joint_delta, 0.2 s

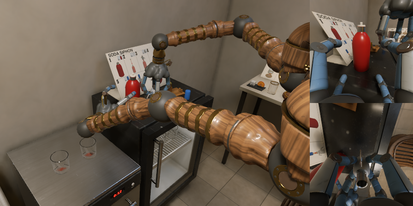R joints 59 99 -100 104 94 -77 -80, 683 -358 128, 4 -1 -100, -56 83 -3, 44, tips 0 -31 178, 31 0 178, 0 33 178, -32 0 178. L joints -34 79 128 46 -26 -97 10, 813 -244 91, 0 -100 0, -71 0 71, 157, tips 0 89 179, 88 0 179, 0 -88 179, -88 0 179. Torso joints 332. Base. Camera 213 626 724, 37 -77 -52, -89 -46 6

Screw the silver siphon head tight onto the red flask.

R513531538481535470398485t500513494i479501490m500480490r520500491 L501499500499500501501499t500500500i500500500m500500500r500500500 B500500500
